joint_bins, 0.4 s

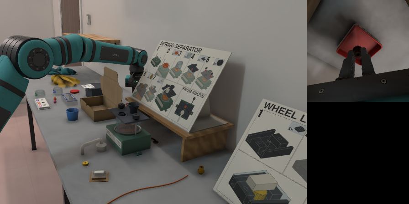R joints -28 35 65 5 73 -33, 900 462 64, 7 13 -99, -87 50 0, 14. Camera 371 -646 463, 47 82 -32, 88 -48 5

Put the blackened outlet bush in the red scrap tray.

127 129 135 123 119 130 0
